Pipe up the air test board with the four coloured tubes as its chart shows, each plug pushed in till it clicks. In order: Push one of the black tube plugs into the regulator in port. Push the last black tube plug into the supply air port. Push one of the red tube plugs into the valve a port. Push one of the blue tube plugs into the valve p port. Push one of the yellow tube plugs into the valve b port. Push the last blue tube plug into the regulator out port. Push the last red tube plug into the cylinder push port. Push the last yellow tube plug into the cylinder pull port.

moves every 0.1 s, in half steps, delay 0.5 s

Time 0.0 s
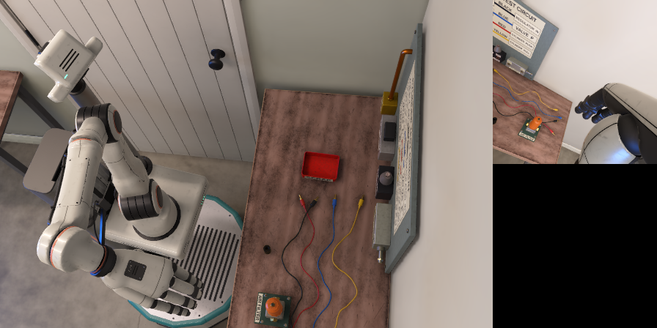C566 R417805309500600501596500472136t521485675i530648677m506649678r482650673l460647646e372786405

hold
Ri499500500m500497500
Ri497500500m500473498r500485502l500497502
Ri494500500m501438479r501441491l502469509
Ri493500499m502423446r502416458l509424494
Rm503444439r503429424l511413454
Rm502476456r501467433l506445432
Rm501495483r501494465l502484451
Rm500498491l499502479
Ri499501500m500500493r501500497l501501494
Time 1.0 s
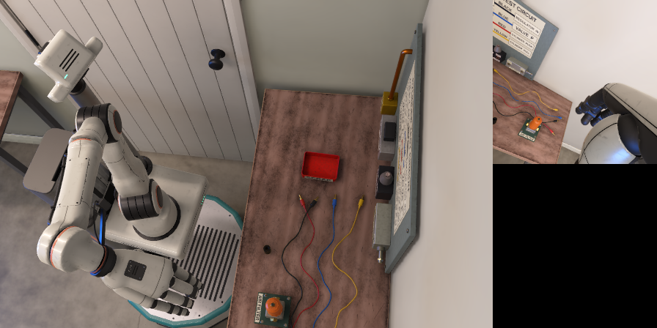C566 R417805309500600501596500472119t521485675i525648677m506601667r483609671l461627654e372786405

R506508503499500503500t500506501i499496500m500500495r501500498l501501495
R516518509499502510500t500511501i500490500
R530534518497502515500t500514501i500488500
R544548522497502520500t500513500i500489500
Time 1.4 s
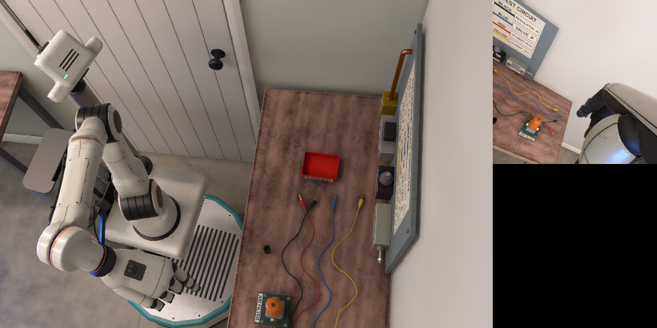C566 R417805309500600500596500471097t521484675i522643678m509562611r485557596l469554589e372786405

R555558525498504522500t500512500i500488500
R563566527498504522500t500513500i500488500
R567572530498504522500t500513500i500489500
R569576530499502519500t500512500i500488495
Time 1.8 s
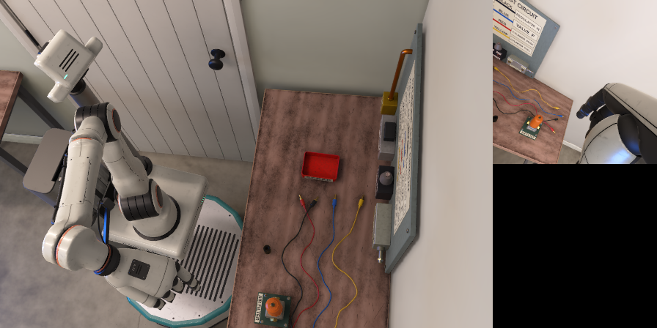C566 R419808311495600500595505471084t522493676i521635678m509562606r486557594l470555585e369787407

R571576529502502515500t500510499i500488489
R571576529502504512500t500509494i501488482
R570576528505506509500t500510486i502489484
R567576527507506505500t501509484i502490490
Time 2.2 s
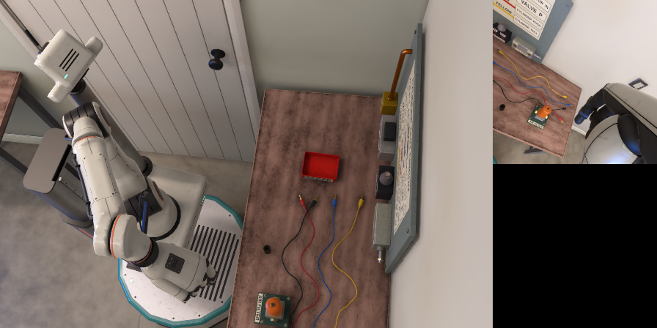C566 R430822316477597499592522468061t522509677i521620678m509562606r486557594l470555584e361787404

R567576527507508501500t500503491i502490496
R567576530510508497500t501505491
R567574530511510491500t502510494i501494500
R565574526511512487500t502511495
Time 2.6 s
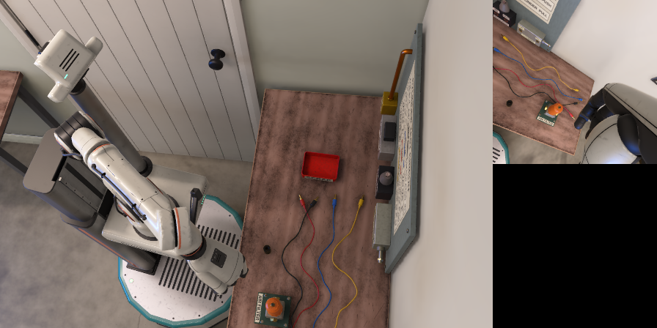C566 R445838323464593501587535466038t522523673i522603663m509562606r486557594l470555584e362785394

R565574526513512482500t501509498
R562574525513512479500
R562574525515514473500t500502500
R563574527516514471500
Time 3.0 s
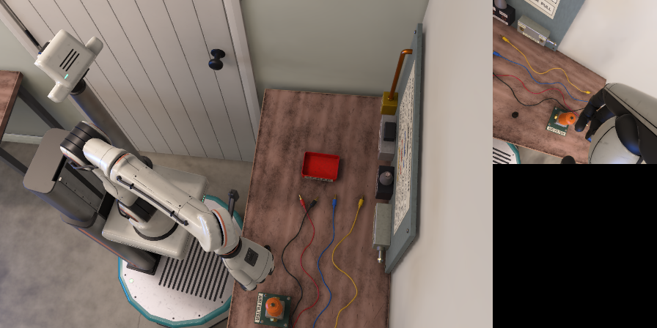C566 R460855330462592509585539464024t523531658i525593657m509562605r486557594l470555584e369784387

R560572526517514468500t500501500
R559568524517512465500t500501499i500496498m500500499r500500499
R553562521515512465500t500501500i500499500m501500500r500501500
R543550515514510467500m500500501
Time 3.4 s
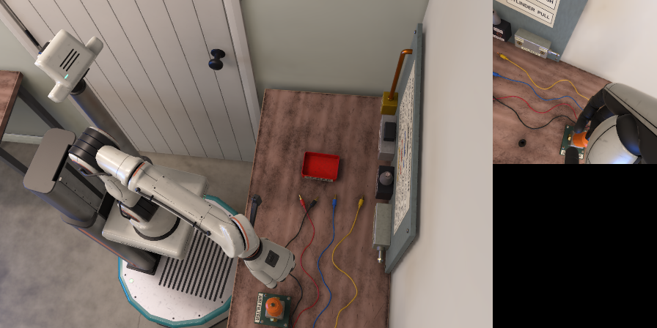C566 R475871336473594521585533460013t524542655i525590657m509562605r486557594l470555584e375784384

R535544515513510470500m500500501r500500501
R528536510511508471500
R522528506511506474500
R515520503509506479500
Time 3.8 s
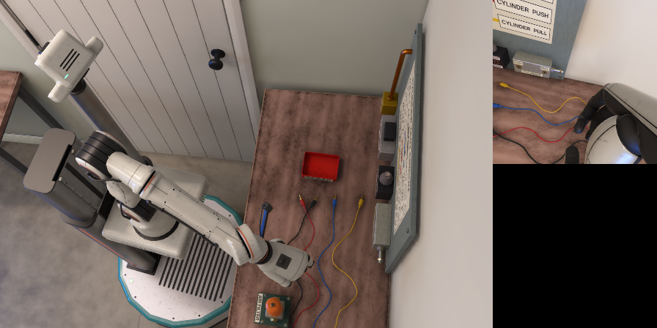C566 R492889344499594535588518455010t524543654i525589656m509562605r486557593l470555584e379784381

R512512500506506485500
R505506497501504490500
hold
R497498499
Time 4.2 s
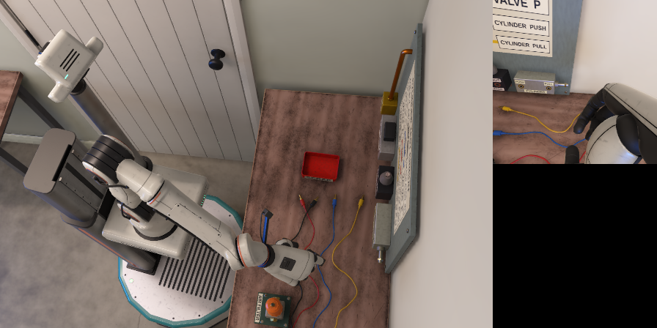C566 R499896347516589542588506453011t524543655i525589657m509561606r486557594l470555584e384784378

hold
hold
hold
hold
